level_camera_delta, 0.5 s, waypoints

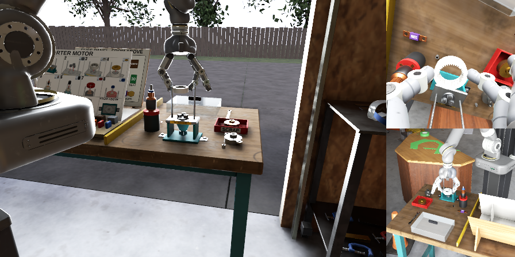R -44 171 950, 1 100 1, 99 -1 10, 52, tips 0 -39 176, 30 99 175, 0 37 178, -30 99 175. Base. Camera 329, 0 34 94, 100 -1 0

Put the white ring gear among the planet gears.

R512422401498418500485t500510498i500495501m500485497r500495501 B500500500
